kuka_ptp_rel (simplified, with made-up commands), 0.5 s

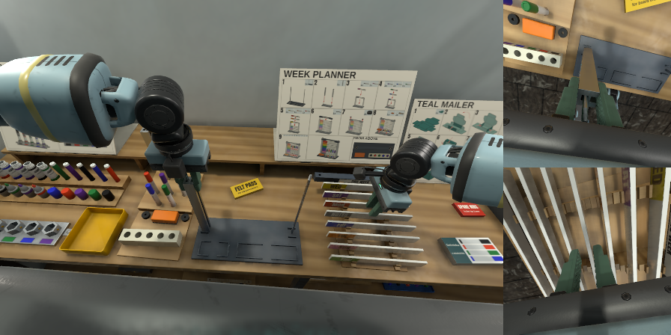R joints 101 54 -115 100 85 -66 -44, 448 -324 101, 0 -1 -100, 100 1 0, 18. L joints 115 41 -107 117 97 -79 74, 394 167 241, 0 0 -100, 2 -100 0, 24. Torso joints 504. Base. Head 4 48. Camera 111 5 627, 67 5 -74, 7 -100 0

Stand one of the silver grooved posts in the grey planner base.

R: PTP_REL {A1 0.06, A2 0.06, A3 0.02, A4 0.03, A5 0.00, A6 -0.02, A7 -0.03}
L: PTP_REL {A1 -0.41, A2 -0.10, A3 -0.06, A4 0.19, A5 -0.65, A6 0.39, A7 0.38}
L: GRIP(0.1)
